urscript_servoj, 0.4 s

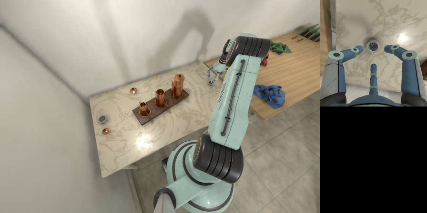R joints 48 56 61 4 60 -131, 433 -485 77, -1 1 -100, 16 99 1, 58, tips 0 -37 147, 32 18 146, -32 18 147. Torso joints 315. Base. Camera 31 181 701, 47 -22 -86, -42 -91 0
servoj([0.8349, 0.9827, 1.0638, 0.0737, 1.0519, -2.2787])
rq_move(151)
set_thumb([0.000, -0.037, 0.147])
set_index([0.032, 0.018, 0.146])
set_middle([-0.032, 0.018, 0.147])
set_torso([0.315])
set_base([0.000, 0.000, 0.0000])

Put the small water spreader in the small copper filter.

servoj([0.8350, 0.9918, 1.0642, 0.0738, 1.0426, -2.2795])
set_thumb([0.000, -0.037, 0.146])
set_index([0.032, 0.019, 0.146])
set_middle([-0.033, 0.019, 0.146])
